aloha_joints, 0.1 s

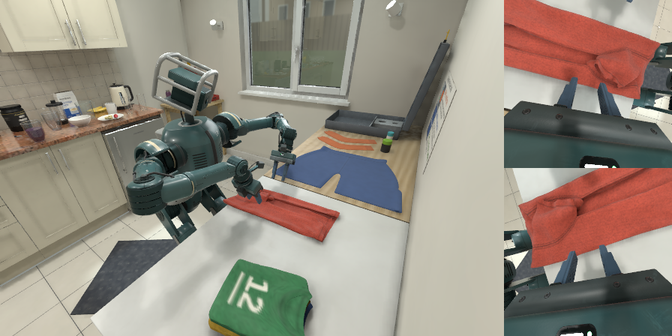R joints 105 36 -101 121 -79 58 -3, 366 -15 900, 3 41 -91, 100 -7 0, 42. L joints 77 72 -73 126 -74 69 -34, 368 183 897, 5 -53 -85, -99 -10 0, 39. Torso joints 289. Base. Camera 797 -615 1460, -51 70 -49, 82 57 -3
[1.338, 1.260, -1.274, 2.195, -1.284, 1.202, -0.585, 0.35, 1.832, 0.621, -1.764, 2.108, -1.385, 1.006, -0.056, 0.38, 0.289, 0.000, 0.000, 0.000]

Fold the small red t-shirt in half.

[1.377, 1.183, -1.255, 2.081, -1.273, 1.260, -0.585, 0.35, 1.819, 0.653, -1.734, 2.014, -1.329, 1.006, -0.152, 0.38, 0.289, 0.000, 0.000, 0.000]
